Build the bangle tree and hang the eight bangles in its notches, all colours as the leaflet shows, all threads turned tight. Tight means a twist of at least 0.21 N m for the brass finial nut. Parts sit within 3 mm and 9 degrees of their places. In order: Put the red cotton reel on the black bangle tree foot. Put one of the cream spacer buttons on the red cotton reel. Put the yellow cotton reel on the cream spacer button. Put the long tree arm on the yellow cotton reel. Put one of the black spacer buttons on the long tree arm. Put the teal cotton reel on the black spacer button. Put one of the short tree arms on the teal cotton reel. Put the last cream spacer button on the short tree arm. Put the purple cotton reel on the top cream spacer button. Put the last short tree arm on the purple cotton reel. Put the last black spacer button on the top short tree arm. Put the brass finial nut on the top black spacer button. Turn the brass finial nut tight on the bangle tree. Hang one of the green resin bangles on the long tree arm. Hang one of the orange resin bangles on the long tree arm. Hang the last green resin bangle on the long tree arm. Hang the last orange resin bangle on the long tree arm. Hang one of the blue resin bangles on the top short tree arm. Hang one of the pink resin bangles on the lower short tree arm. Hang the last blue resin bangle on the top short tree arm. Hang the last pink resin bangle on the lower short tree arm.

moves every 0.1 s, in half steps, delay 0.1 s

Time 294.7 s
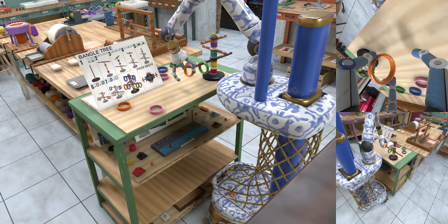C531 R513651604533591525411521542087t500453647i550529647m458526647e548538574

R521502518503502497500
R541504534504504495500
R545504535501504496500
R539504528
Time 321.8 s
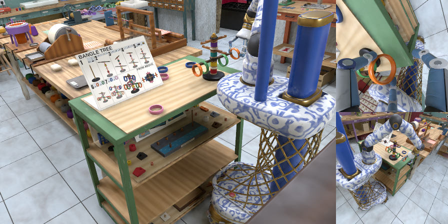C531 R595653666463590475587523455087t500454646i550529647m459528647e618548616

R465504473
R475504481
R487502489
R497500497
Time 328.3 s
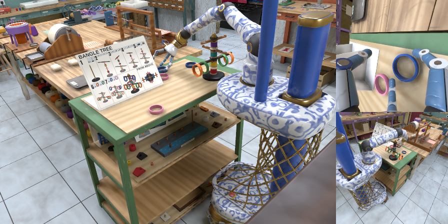C531 R474666672432570481568571518100t500442646i551529647m450529647e572583636

R501516498
R500506500
hold
Ri500502500
Ri489496500m511495500
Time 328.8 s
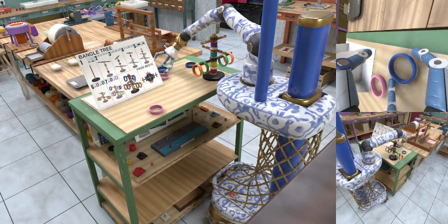C531 R474668672432571481568571519099t500442646i550527647m450528647e571585637

Ri484494499m516493499
Ri487495499m512494499
Ri491497499m509496499
Rm509498499
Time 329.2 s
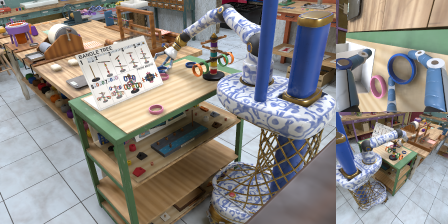C531 R474669672432571481568571518088t500442646i543523647m457523646e570585637

hold
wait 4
R501476498503500497500
R503452492507498492500
R508440477512496483500
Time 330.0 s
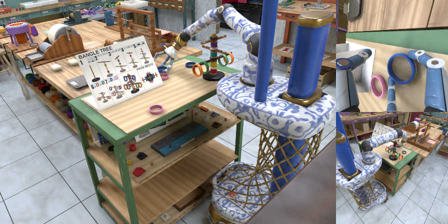C531 R474667672432571482569570519088t500442646i543523647m457523646e570584636

R515436463516496474500
R522438450518494468500
R526444443518494468500
R528448440518494468500e480414425
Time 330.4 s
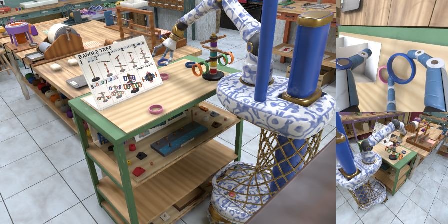C531 R478654665445583489578555528087t500442646i543523647m457523646e567564626

R530452438518492468500e480426423
R533456437518492466500e479434421
R533458435516492465500
R534460433516492465500
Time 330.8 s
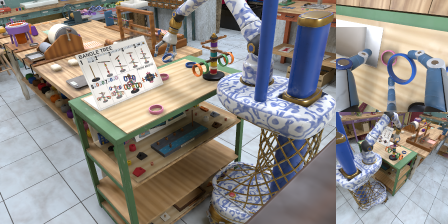C531 R485644653466594499587532538087t500442646i543523647m457523646e563547610

R535462436516494465500
R535462436514494465500
R538464435514492465500
R540468435514492465500
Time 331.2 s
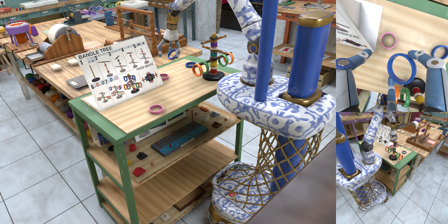C531 R493636639488599509590506544087t500442646i543523647m457523646e561538593

R540468435514492465500
R541470436513494464500
R545472437513494464500
R548474441513494464500
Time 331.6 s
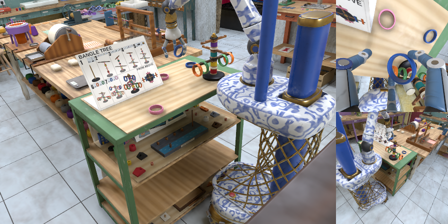C531 R502629626512597520585480548087t500442646i543523647m457523646e561533582

R552478442511494463500
R556484448511494463500
R561490458511494463500
R555502481508496471500
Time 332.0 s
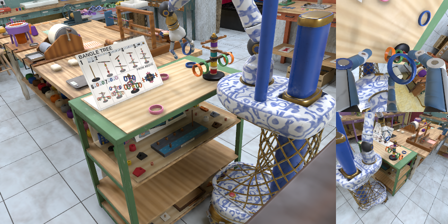C531 R514624614534590529575456549087t500442646i543523647m457523646e562531574

R544512503505498480500
R525510507502498488500
hold
hold
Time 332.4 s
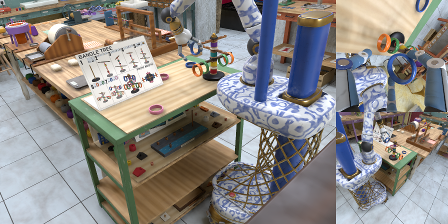C531 R523625613546582534567443548087t500442646i543523647m457523646e561531573

hold
R513500511503494499500
R528500523505488498500
R541500529505488498500
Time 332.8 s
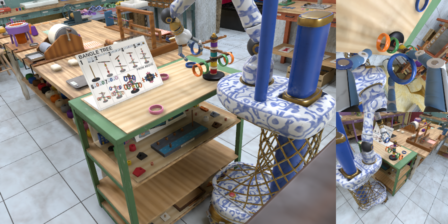C531 R524625613546581535565442549087t500442646i543523647m457523646e562530573

R546504533503492499500
R540504531503496499500
R529504521
R514502509
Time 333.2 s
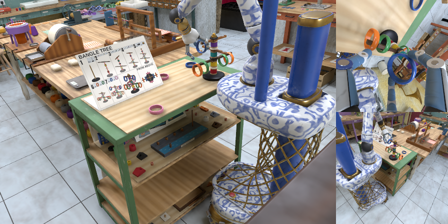C531 R533625620545580540561440552087t500442646i543523647m457523646e567528572

hold
hold
hold
R502506501499498502500
R502512501
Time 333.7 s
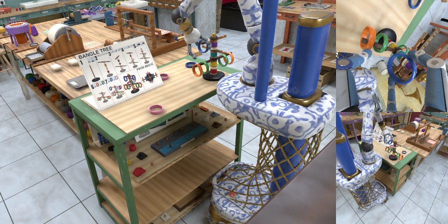C531 R535626621545580540561440552087t500442646i543523647m457523646e568528572

R506512502504498495500
R507510505508500488500
R507510505512500485500
R505510504512500485500e472514513
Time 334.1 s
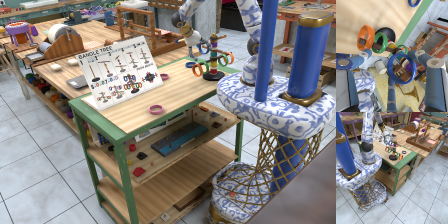C531 R536628622548576544557435550087t500442646i543523647m457523646e566529573

hold
R502502501501500496500
R502500501
hold
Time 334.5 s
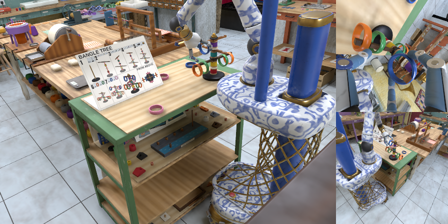C531 R537629622553571547553430547087t500442646i543523646m458523646e562531574

Ri493499500m506499500
Ri498499500m502500500
Rt500499500i501500500m499500500
Rt500498500i501501500m499501500
Rt500497500i501501500m498501500
Rt500497500i502502500
Rt500496500i503502500m497502500
Rt500499500
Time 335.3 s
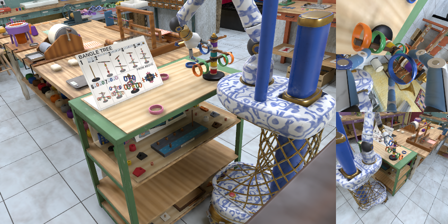C531 R537629622553571547553430547093t500439647i545524647m456524646e562531574

Rt500502500i504503500m495503500
Rt500504500i503503500m496504500
hold
Rt500502500i501502500
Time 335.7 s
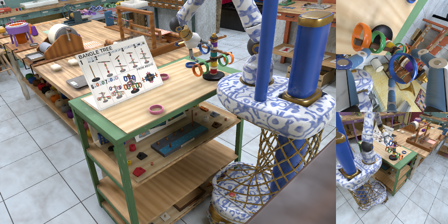C531 R537629622553571547553430547099t500440647i549527647m451527646e562531574

Re494500481
Re487500464
Re485502459
Re483502458
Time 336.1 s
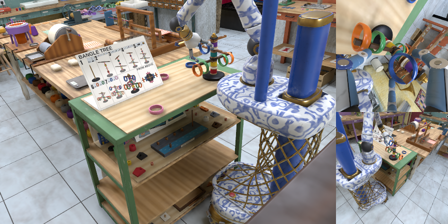C531 R537629623553571547553430547100t500441647i550529647m450529646e560531571

Re482504455
R500500500e482506455
Re481510453
Re480512448
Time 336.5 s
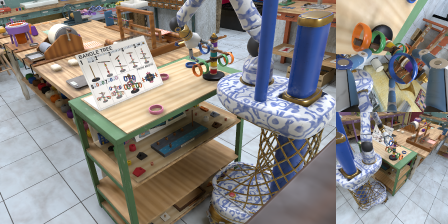C531 R537629622553571546553430547100t500441647i550529647m450529646e557532561

Re477516445
R500500500503500499500e474522442
Re471526439
Re469532436
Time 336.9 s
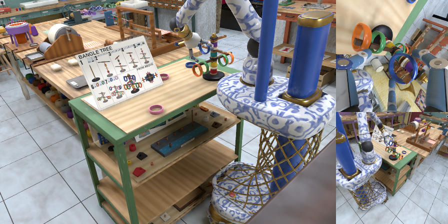C531 R537629622553571546553430547100t500441647i550529647m450529646e552535550

Re466538433
R501500503e466546435
Re465552437
Re464560439
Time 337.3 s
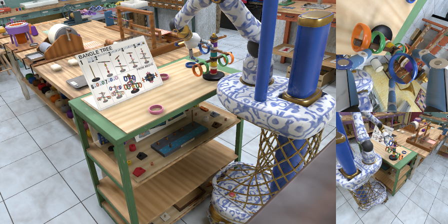C531 R537629622553571547553430547100t500441647i550529647m450529646e545543536

Re463566442
Re464572447
R501500503e463578453
Re464586458
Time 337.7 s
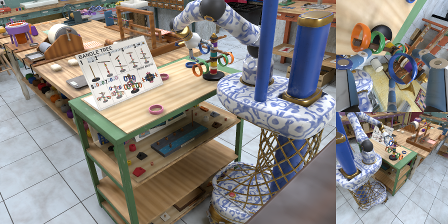C531 R537629622553571547553430547100t500441647i550529647m450529646e537557524

Re466590465
R488500492e476574472
R469498479e493540478
R458500468498494506500
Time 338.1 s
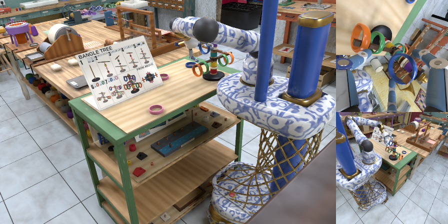C531 R536629622553571547553430547100t500441647i550529647m450529646e530575516

R452500466492484516500
R449500465490478522500
R447502469491476525500
R445504470493474527500
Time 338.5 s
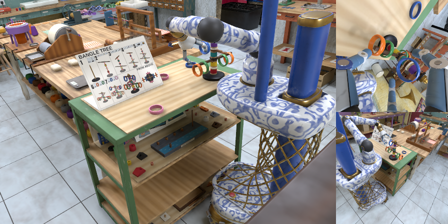C531 R525629615541577548555437555100t500441647i550529647m450529646e535571512

R444504472493474525500
R443506474495474526500
R442508473497472527500
R446510473500472525500
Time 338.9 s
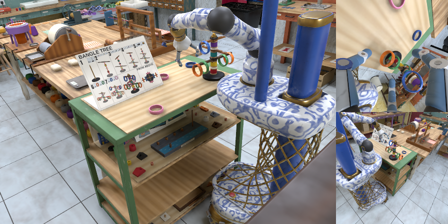C531 R512631609516585550553450568100t500441647i550529647m450529646e544563509

R446510473500472525500
R446512473501472526500
R447512471503472527500
R449512465505472527500e534468506
